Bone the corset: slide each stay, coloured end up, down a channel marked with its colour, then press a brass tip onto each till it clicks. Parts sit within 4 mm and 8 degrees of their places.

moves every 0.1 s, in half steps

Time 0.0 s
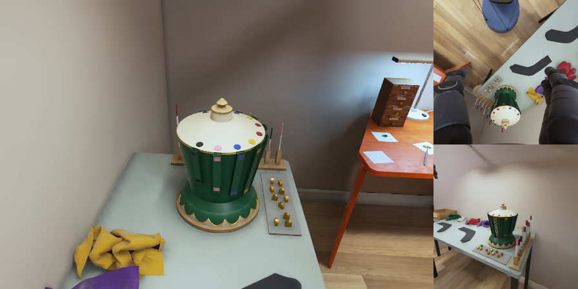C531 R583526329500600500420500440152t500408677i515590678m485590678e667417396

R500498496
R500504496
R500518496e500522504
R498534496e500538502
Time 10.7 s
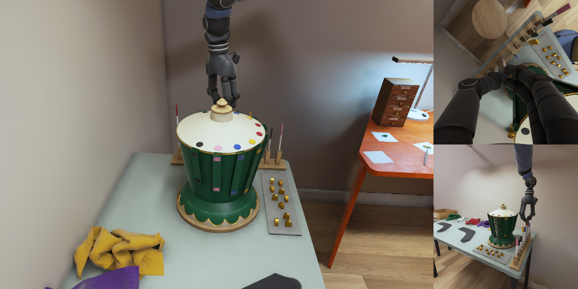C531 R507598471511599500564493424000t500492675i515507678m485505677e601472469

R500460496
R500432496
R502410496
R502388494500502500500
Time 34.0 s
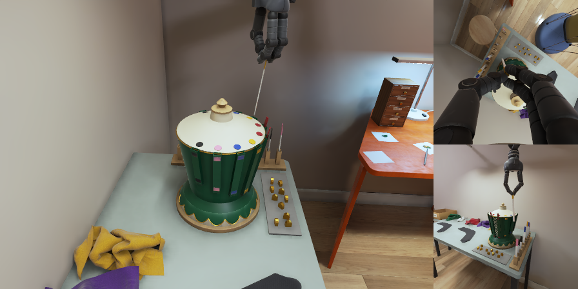C531 R534548449501600503542502409000t500493675i515507677m485505677e637443473

R511416398502532504500e515422439
R507426390502532504500e512412424
R500440380500532504500e499438438
R494454378500530506500e482470459
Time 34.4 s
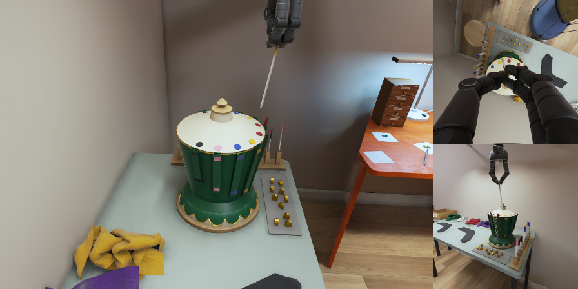C531 R534534426498600504519505402000t500493675i515507677m485505677e639427460

R488470377500530506500e469488468
R488482379500530506500e461494470
R489500385498524504500i500492497e455500474
R493512400498516504500
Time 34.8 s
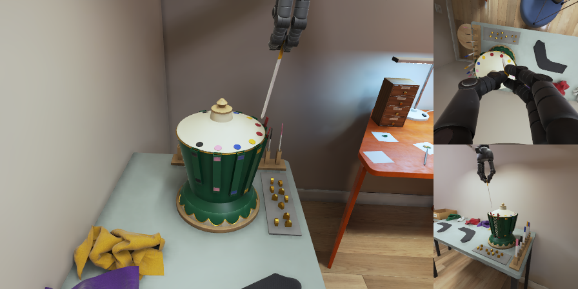C531 R532532403495600506500506400000t500493675i515507678m485505677e632424452

R494528426498508502500
R494538452
R497536478498502500500
R498526492
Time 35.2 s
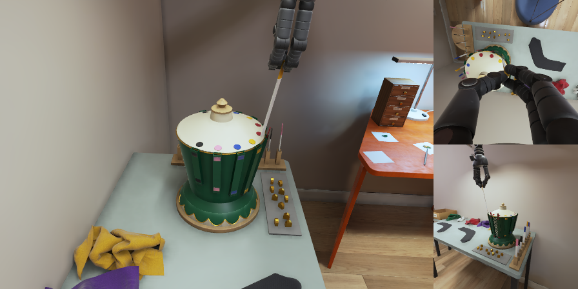C531 R531539394495600505497505400000t500493675i515507678m485505677e624427450

R498510498
hold
hold
hold
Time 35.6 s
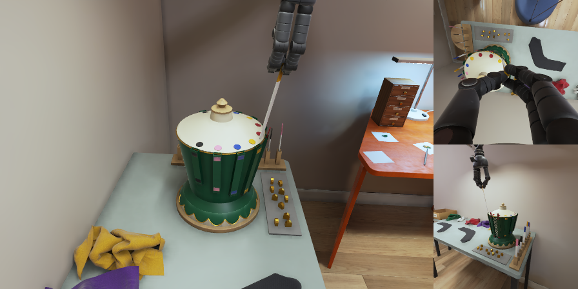C531 R531540394495600505497505400000t500493675i515507678m485505677e623428451

hold
hold
hold
hold
R502508498500498500500
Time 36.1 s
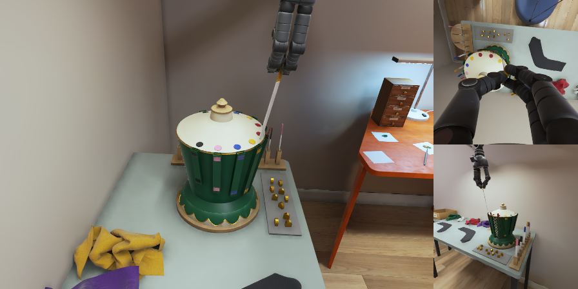C531 R531540394495600505497505400000t500493675i515507678m485505677e623428451

R500518500
R498524502
R498524502e494514510
R498526500e494514510
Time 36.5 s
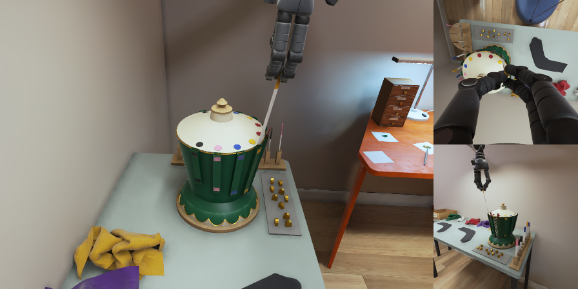C531 R530545395495600505498505400000t500493675i515507678m485505677e622431453

R498528500e489516512
R494544502e481526515
R492562504e473536519
R490580506e467546520
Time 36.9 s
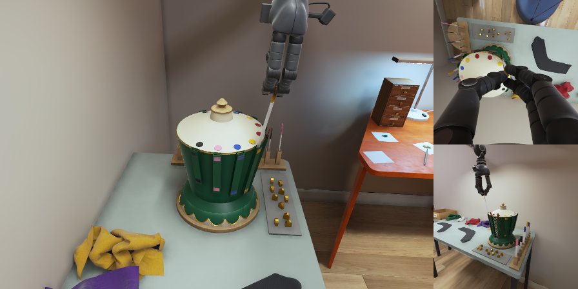C531 R529554396495600505498505400000t500493675i515507678m485505677e618435454

R488588509e465550522
R488592509e463554522
R490590508500500502500e465554522
R492580506e469550519
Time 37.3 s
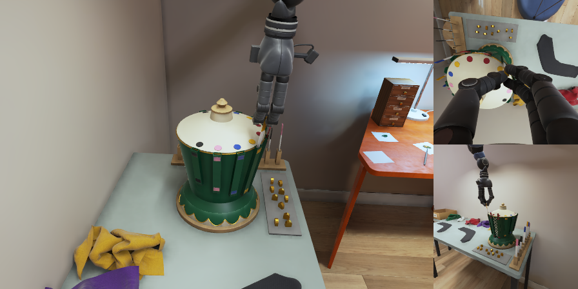C531 R527574399495600505498504400000t500493675i515507678m485505677e610446458

R492566506e473544515
R494546504e479534511
R496530500e488524509
R498514498
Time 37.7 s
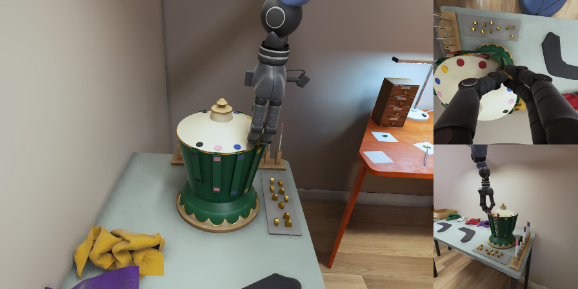C531 R525584400495600504498504400000t500493675i515507678m485505677e605452460

hold
hold
R500498496502482498500t500505498i500494497m500497499
R498500496504466496500t500502499i500498499m500499499
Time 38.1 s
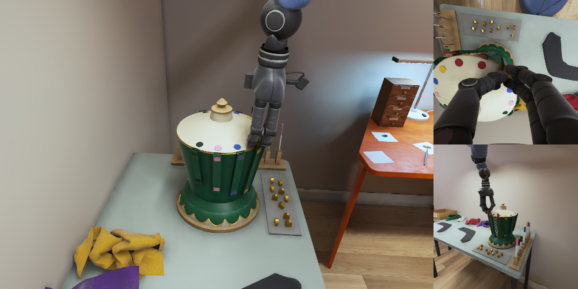C531 R525586400495600505503505400000t500493675i515507678m485505677e605453459

R498498494504468496500t500499500i500501500m500501500
R500492494502482498500t500498500i500502500m500502500
R502478494t500497500i500503500m500503500
R506462496t500496500i500504500m500505500e514476493
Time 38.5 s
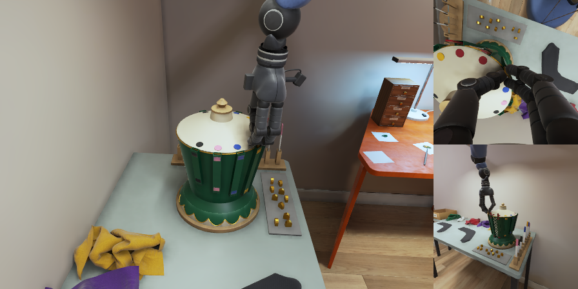C531 R525584400496600506518506402000t500490676i515510678m485507677e605451457

R506448502t500492501i500508500m500508501
R501442514500498498500m500508501
R490446546500492498500m500506501
R480456579500486496500t500498500
